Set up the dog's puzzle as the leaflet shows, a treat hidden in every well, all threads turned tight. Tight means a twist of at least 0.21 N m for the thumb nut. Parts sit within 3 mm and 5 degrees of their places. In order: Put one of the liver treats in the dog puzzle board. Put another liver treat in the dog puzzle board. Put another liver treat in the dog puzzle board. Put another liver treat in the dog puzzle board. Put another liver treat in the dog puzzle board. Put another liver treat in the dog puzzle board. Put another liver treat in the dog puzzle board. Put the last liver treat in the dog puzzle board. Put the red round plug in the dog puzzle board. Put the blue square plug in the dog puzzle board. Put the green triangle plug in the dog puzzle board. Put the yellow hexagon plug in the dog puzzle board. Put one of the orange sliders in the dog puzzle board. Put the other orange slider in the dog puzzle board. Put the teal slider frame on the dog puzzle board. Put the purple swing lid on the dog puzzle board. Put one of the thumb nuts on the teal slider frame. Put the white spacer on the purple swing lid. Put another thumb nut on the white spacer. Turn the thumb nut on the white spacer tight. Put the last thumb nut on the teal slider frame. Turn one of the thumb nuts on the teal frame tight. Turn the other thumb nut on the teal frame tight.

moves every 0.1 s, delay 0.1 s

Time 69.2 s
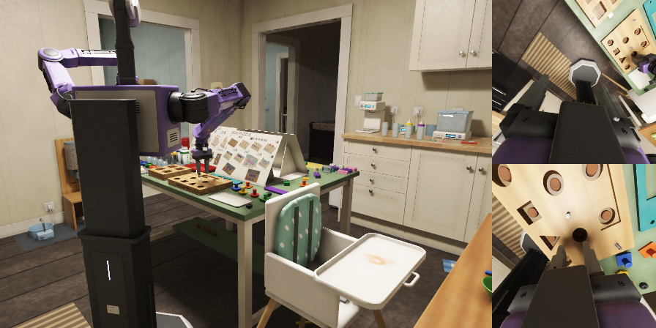C513 R446608649500600501588500547034e491506600 L350516662500600500598500481094e292470602

R576501458e554497447
R577501459e550500442
R577501459e546502436
R577501459e540506433
R576501458e535511429
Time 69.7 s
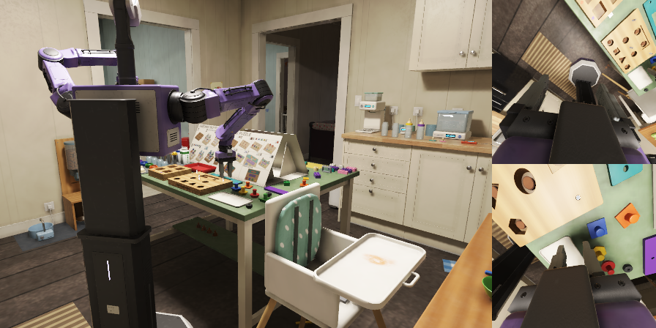C513 R477608633500600501588500547034e513504578 L350516662500600500598500481094e292470602

R574501459e528515429
R568503462e521520433
R559505467e513519444
R544507475e507516461
R529508484
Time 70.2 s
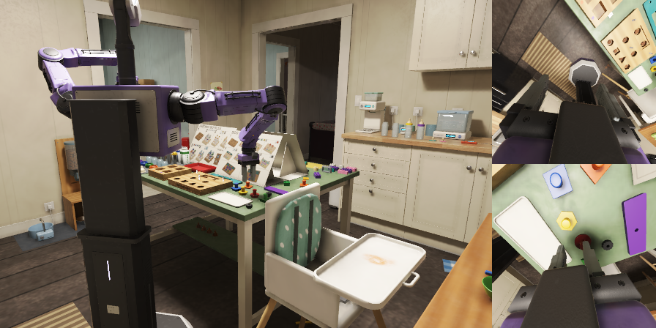C513 R505609618499600501588500547034e525511550 L350516662500600500598500481094e292470602

R515507492
hold
hold
R501501499
hold
hold
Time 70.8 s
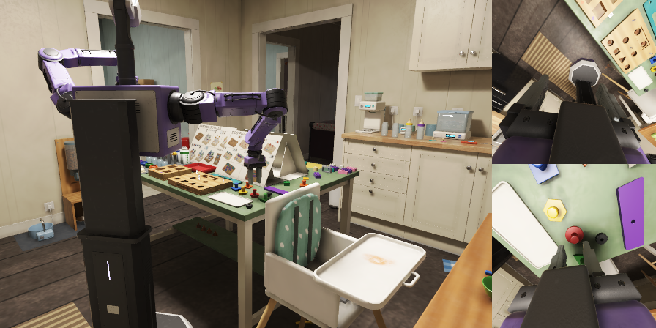C513 R510611615500600500588500547034e526513544 L350516662500600500598500481094e292470602

hold
hold
R500506502
R500514504
R500526504
R499533503
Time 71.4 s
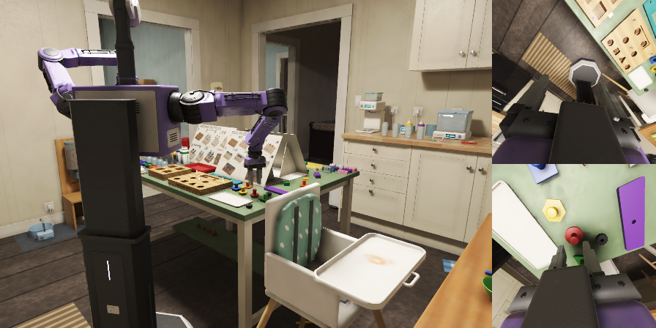C513 R510613615500600500589500547034e525513546 L350516662500600500598500481094e292470602

R500530502
R500523501
R500513500
hold
hold
